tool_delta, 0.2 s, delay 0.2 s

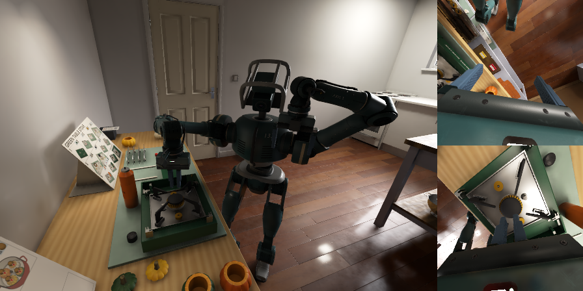R -149 435 600, 0 100 -2, -100 0 -2, 14. L 264 292 629, 0 100 0, 91 0 -42, 110. Base. Camera 618, 1 42 91, 100 -2 0

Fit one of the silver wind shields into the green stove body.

R410552511501499494500 L500500500500500500500
